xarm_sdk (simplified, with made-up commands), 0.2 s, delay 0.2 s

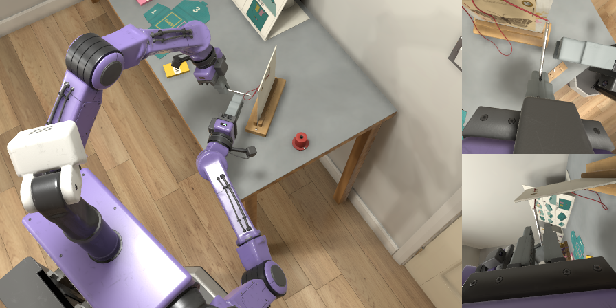R 572 168 999, 91 42 0, 0 0 -100, 19. L 576 230 1002, 15 -31 -94, -90 -43 0, 3. Base. Camera 69 -381 2162, 29 34 -89, 71 -71 -4
right.set_servo_cartesian([572.5, 168.0, 999.4, -90.0, -0.1, -65.1])
right.set_gripper_position(168)
left.set_servo_cartesian([575.9, 229.9, 1002.0, -179.8, -19.9, -64.5])
left.set_gripper_position(25)
base.move(0.0, 0.0, 0.0)

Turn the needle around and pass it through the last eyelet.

right.set_servo_cartesian([569.6, 174.7, 999.3, -90.1, -0.1, -65.0])
left.set_servo_cartesian([554.7, 219.9, 1001.6, -180.1, -19.8, -64.5])
left.set_gripper_position(0)
base.move(0.2, 0.0, 0.0)
